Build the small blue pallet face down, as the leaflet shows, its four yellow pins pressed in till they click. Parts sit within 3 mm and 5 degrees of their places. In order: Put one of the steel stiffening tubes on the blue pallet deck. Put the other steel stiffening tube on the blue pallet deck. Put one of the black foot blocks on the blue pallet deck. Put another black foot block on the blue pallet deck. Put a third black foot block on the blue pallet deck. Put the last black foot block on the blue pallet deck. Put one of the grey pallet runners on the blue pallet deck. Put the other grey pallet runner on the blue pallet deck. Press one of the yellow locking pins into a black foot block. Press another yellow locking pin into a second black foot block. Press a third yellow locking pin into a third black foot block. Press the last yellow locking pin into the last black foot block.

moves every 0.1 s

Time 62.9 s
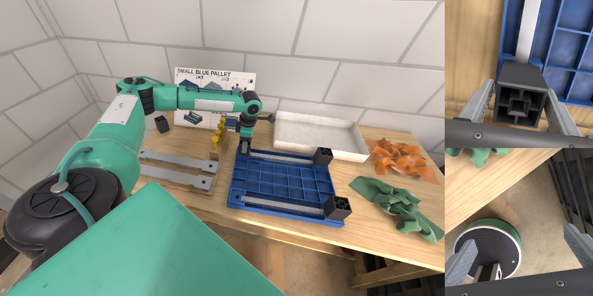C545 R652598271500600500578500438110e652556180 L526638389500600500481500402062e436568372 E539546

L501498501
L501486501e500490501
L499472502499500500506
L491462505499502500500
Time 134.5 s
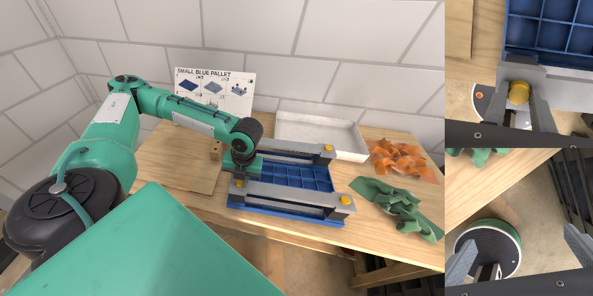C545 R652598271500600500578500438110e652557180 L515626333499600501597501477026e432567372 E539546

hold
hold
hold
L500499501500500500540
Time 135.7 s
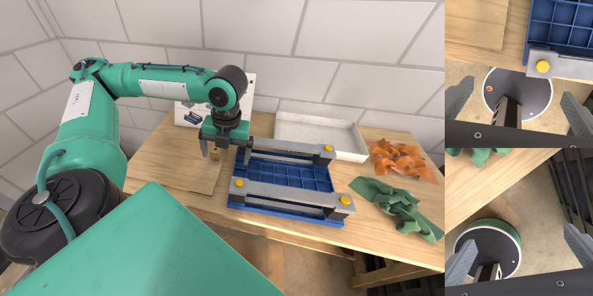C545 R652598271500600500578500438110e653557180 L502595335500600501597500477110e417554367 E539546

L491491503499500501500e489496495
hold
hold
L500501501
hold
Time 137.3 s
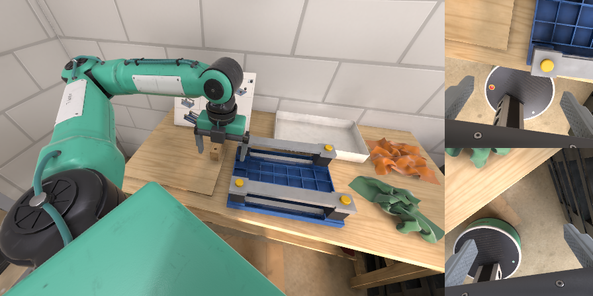C545 R652598271500600500578500438110e652557180 L500593336499600500597501477110e414552366 E539546

done
